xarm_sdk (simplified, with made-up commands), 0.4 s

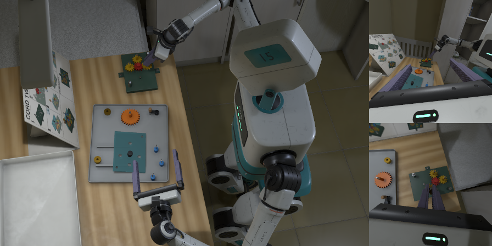R 434 -406 103, 44 -13 -89, -29 -96 -1, 10. L 437 108 259, 2 -99 -10, -94 -6 33, 128. Base. Camera 491 847 1814, -9 -49 -87, -99 10 5
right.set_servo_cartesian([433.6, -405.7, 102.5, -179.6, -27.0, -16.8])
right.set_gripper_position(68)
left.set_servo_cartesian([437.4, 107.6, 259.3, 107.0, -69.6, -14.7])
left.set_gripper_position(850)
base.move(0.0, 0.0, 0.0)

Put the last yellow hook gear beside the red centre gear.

right.set_servo_cartesian([432.7, -442.5, 75.2, -179.9, -26.8, -27.1])
right.set_gripper_position(2)
left.set_servo_cartesian([437.5, 107.6, 259.2, 107.2, -69.6, -14.7])
